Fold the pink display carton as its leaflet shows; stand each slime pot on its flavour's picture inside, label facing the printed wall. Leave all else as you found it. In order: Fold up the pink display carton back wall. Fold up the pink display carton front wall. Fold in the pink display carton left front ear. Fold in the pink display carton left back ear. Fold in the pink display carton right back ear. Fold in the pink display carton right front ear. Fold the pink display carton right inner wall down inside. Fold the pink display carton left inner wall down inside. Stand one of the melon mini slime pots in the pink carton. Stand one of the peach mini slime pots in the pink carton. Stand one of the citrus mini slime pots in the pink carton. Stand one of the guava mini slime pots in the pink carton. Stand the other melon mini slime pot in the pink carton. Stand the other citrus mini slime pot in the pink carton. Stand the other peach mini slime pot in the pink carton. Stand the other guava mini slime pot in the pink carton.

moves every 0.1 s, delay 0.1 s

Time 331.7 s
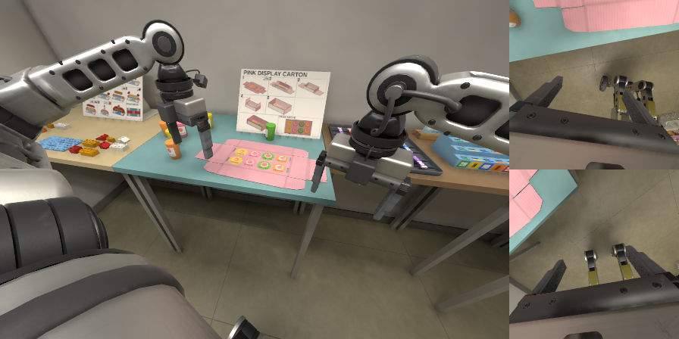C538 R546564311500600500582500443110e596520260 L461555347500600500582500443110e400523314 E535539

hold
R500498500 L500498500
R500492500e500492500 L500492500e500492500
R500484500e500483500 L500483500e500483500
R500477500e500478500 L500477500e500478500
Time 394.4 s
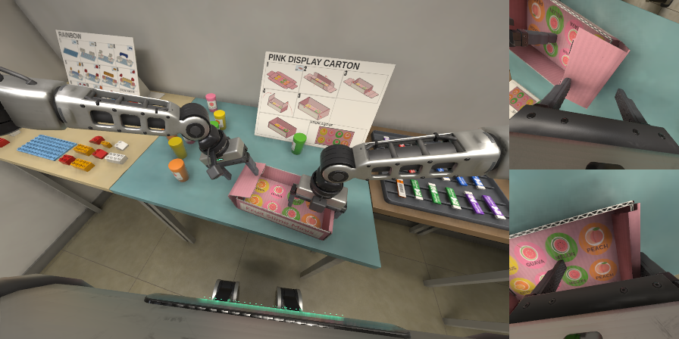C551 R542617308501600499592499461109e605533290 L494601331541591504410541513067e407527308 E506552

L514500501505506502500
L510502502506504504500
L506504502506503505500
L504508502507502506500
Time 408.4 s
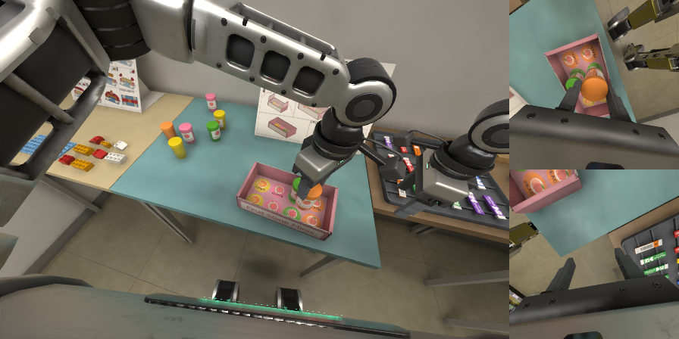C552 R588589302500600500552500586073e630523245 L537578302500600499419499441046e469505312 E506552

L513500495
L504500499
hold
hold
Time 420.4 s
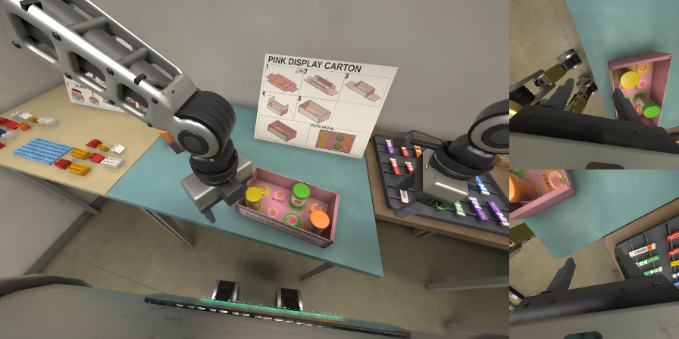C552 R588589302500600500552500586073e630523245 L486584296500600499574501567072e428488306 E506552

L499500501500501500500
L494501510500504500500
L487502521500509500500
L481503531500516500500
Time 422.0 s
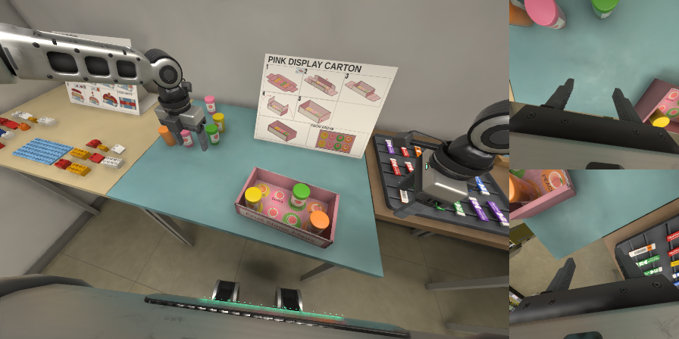C552 R588589302500600500552500586073e630523245 L451590354500600499593499463072e405512305 E506552

L475504542501525500500
L475504541500525500500
L476504540501524501500
L481503534501519501500
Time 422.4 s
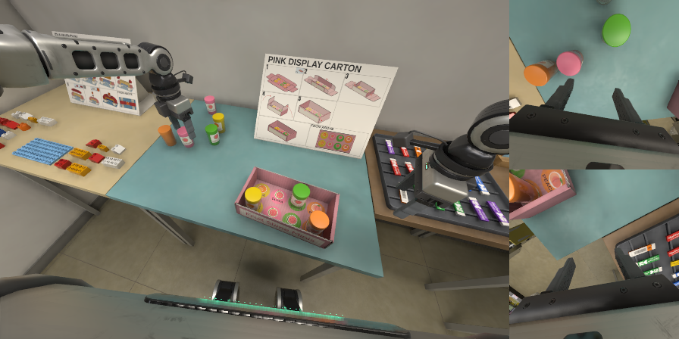C552 R588589302500600500552500586073e630523245 L440592372500600499573499431072e412519310 E506552

L486502525501513500500
L492501514
hold
hold
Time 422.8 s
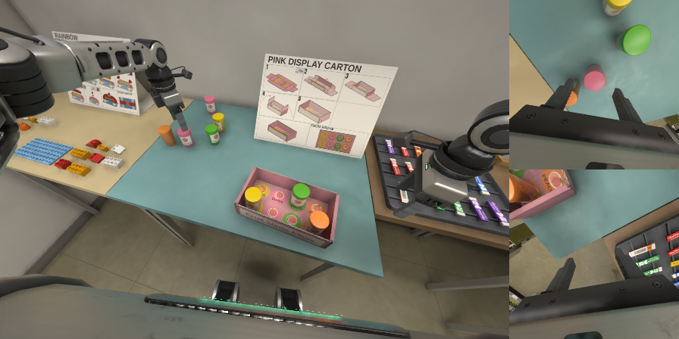C552 R588589302500600500552500586073e630523245 L434593381501600500561500421072e417523312 E506552

hold
L501506500500500500497
L501512499500500500493
L501516499
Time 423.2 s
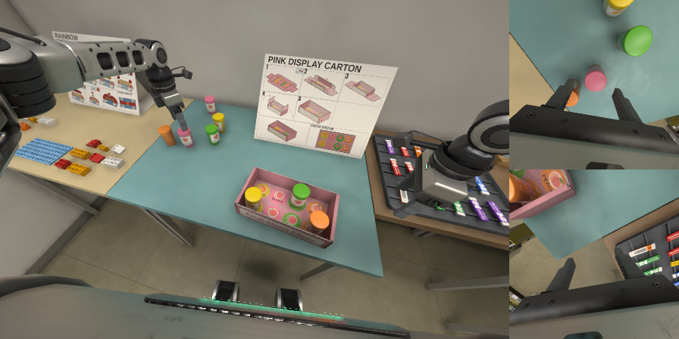C552 R588589302500600500552500586073e630523245 L434594381500600500561500421069e417523313 E506552

L501516499
L501514499
L501510500
L501505500e503499502
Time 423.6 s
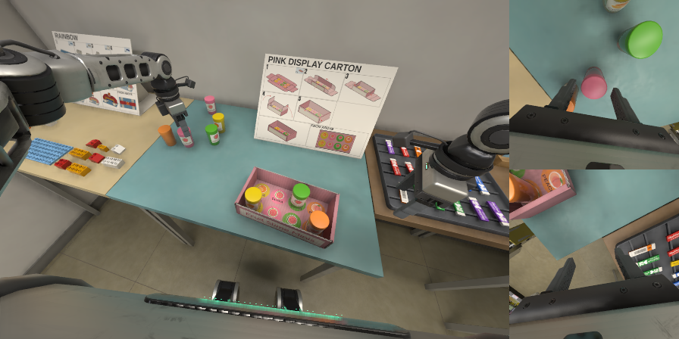C552 R588589302500600500552500586073e630523245 L435600380500600500561500421065e418527313 E506552

L500502500500500500497
hold
L500500500500500500481
hold
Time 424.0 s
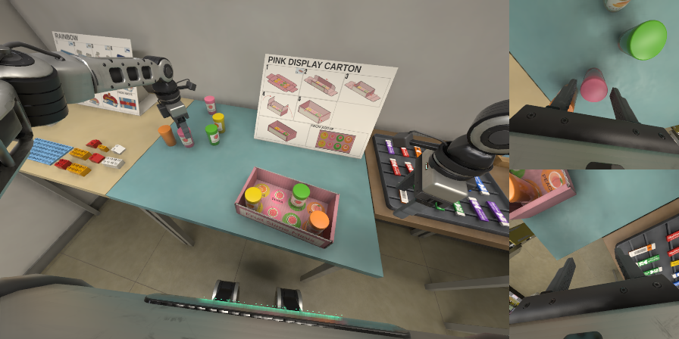C552 R588589302500600500552500586073e630523245 L435602381500600500561500421062e418527313 E506552

hold
L500499500
L500497500500501500500
L503490497500502500500
L508482492500503500500
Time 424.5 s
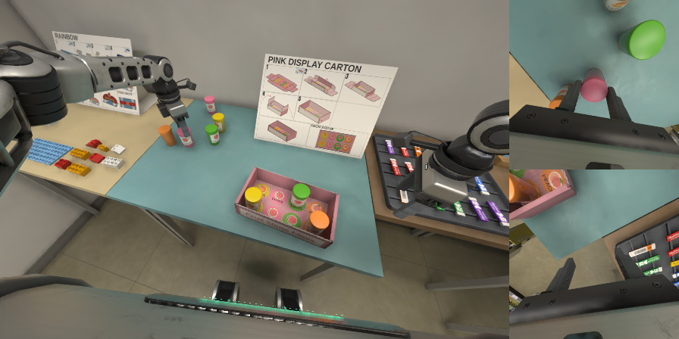C552 R588589302500600500552500586073e630523245 L435601380500600500560500420046e418526313 E506552

L518478483500504500500
L528478474500506500500
L532477469500507500500
L534477467499507500500e493478493
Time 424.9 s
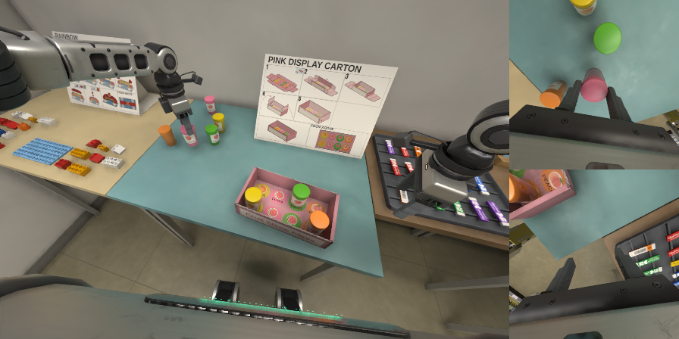C552 R588589302500600500552500586073e630523245 L445592372500600501554501416046e413519310 E506552

L535477467499507500500
L536478467499507500500
L536481466500507500500
L537486465500507500500
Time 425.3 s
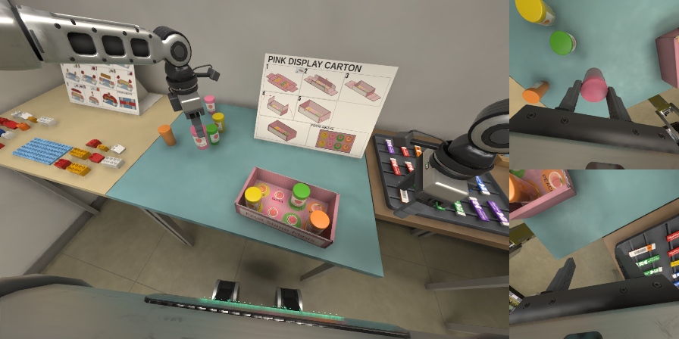C552 R588589302500600500552500586073e630523245 L460582357500600501544501410046e410510308 E506552

L538491465499507499500e510488502
L539496464499507499500e514489504
L539498464500506500500e517492506
L538499464500506500500e520494507
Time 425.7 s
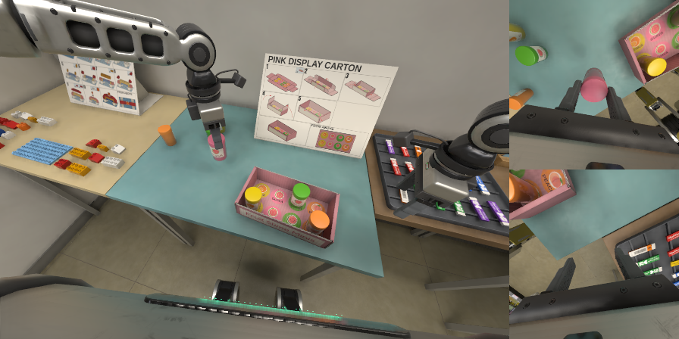C552 R588589302500600500552500586073e630523245 L477578341500600500535500406046e414505308 E506552

L538500464499507500500e524494508
L539500464499507500500e527494508
L539500464500507500500e530494507
L538500464500507499500e532495506
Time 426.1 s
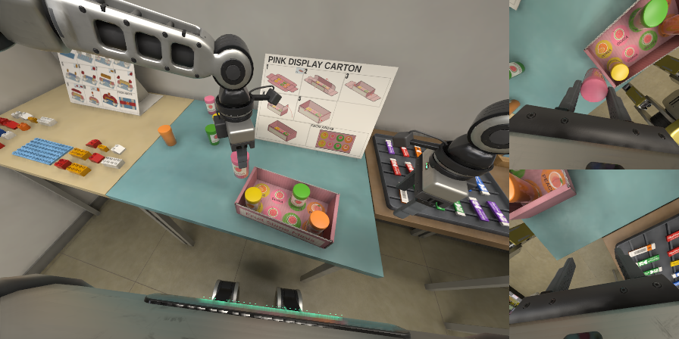C552 R588589302500600500552500586073e630523245 L496578323499600500523501403046e429502312 E506552

L538499465500507499500
L535499466500507500500
L528500473499505500500
L520500482499503500500
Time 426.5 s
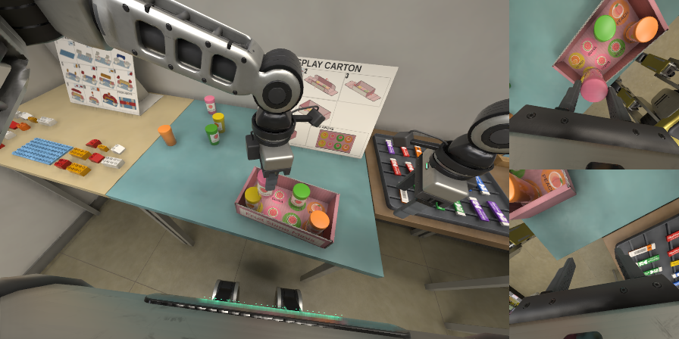C552 R588589302500600500552500586073e630523245 L511578309500600500514500401046e443501314 E506552

L510500491
hold
hold
hold
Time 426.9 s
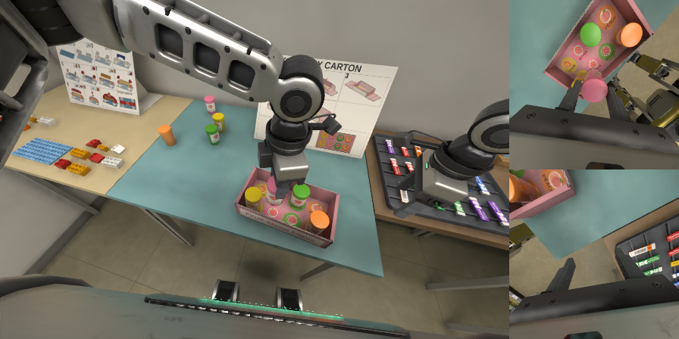C552 R588589302500600500552500586073e630523245 L514578306500600500513500401046e446501314 E506552

hold
hold
hold
L499499500
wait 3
L500509500
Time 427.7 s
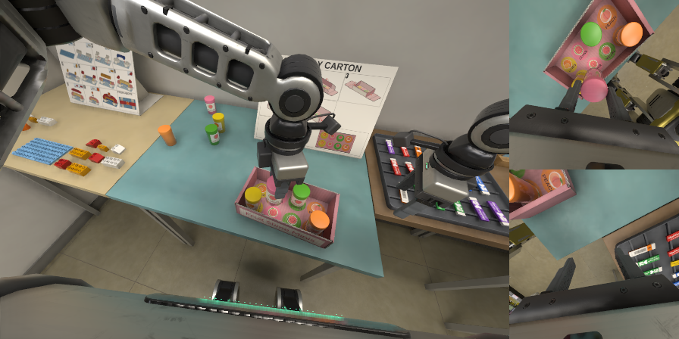C552 R588589302500600500552500586073e630523245 L514578306500600500513500401046e446501314 E506552

L500519500e505507502
L500529500500501500500e507512504
L500535500e508517505
L500535500e507519505
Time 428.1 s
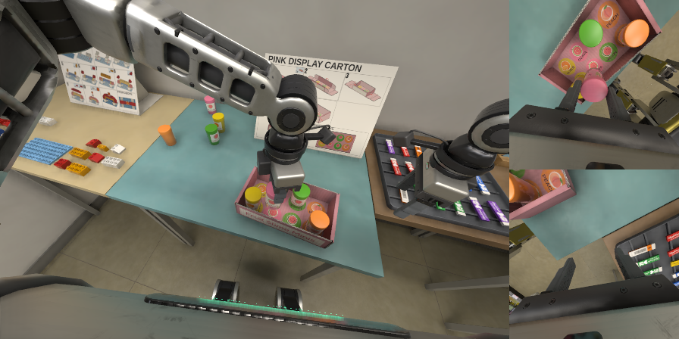C552 R588589302500600500552500586073e630523245 L514586306500600500512500401046e448504315 E506552

L500529500e508515503
L500520500e505511502
L500513500e503507501
L500506500e500504501
